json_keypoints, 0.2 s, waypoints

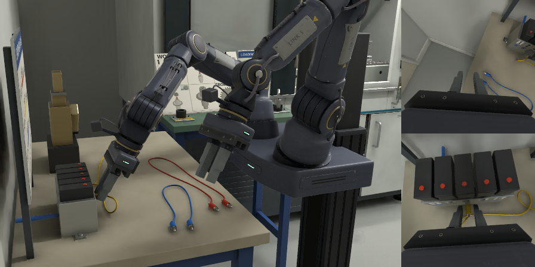R 636 161 904, 51 0 -86, 0 -100 0, 25. L 446 381 1011, 48 15 -87, 29 -96 0, 25. Base. Camera 753 1159 1344, -34 -90 -28, -94 35 1
{"right": {"points": [575.1, 161.4, 1007.0, 636.1, 184.0, 903.7, 636.0, 139.0, 903.6]}, "left": {"points": [389.1, 363.5, 1115.0, 453.1, 359.6, 1011.1, 439.9, 402.8, 1011.2]}, "base": [0.0, 0.0, 0.000]}

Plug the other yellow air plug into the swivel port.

{"right": {"points": [573.6, 160.9, 1012.0, 634.6, 184.4, 908.7, 634.5, 137.6, 908.6]}, "left": {"points": [388.8, 364.8, 1115.0, 452.7, 361.9, 1011.0, 438.8, 404.9, 1011.1]}, "base": [0.1, 0.0, 0.000]}
